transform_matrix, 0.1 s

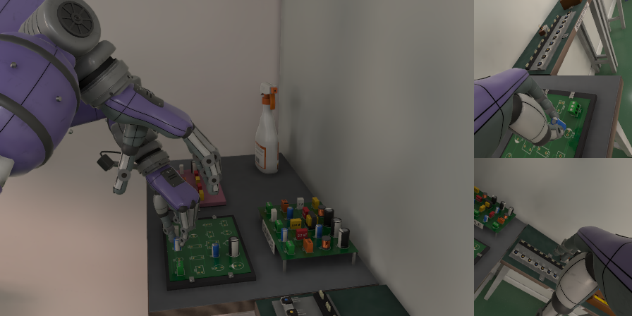R 459 -238 285, 0 0 -100, 100 0 0, 96, tips 15 -12 123, 21 106 124, 4 106 125, -13 107 122. L 471 -4 61, 2 -1 -100, -73 68 -2, 1, tips 15 -36 124, 17 -59 125, 6 -45 63, -10 -42 56. Base. Camera 467 -822 546, 14 92 -37, 99 -15 -1
right matrix: 0.000 1.000 0.000 0.459 1.000 0.000 0.000 -0.238 0.000 0.000 -1.000 0.285; gripper: 0.096; thumb: 0.015 -0.012 0.123; index: 0.021 0.106 0.124; middle: 0.004 0.106 0.125; ring: -0.013 0.107 0.122
left matrix: -0.683 -0.730 0.015 0.471 -0.730 0.683 -0.012 -0.004 -0.002 -0.019 -1.000 0.061; gripper: 0.001; thumb: 0.015 -0.036 0.124; index: 0.017 -0.059 0.125; middle: 0.006 -0.045 0.063; ring: -0.010 -0.042 0.056
base: 0.000 0.000 0.000

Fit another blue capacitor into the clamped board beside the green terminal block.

left matrix: -0.683 -0.730 0.016 0.472 -0.730 0.683 -0.013 -0.003 -0.001 -0.020 -1.000 0.049; gripper: 0.000; thumb: 0.019 -0.053 0.118; index: 0.019 -0.043 0.119; middle: 0.006 -0.045 0.062; ring: -0.010 -0.043 0.056
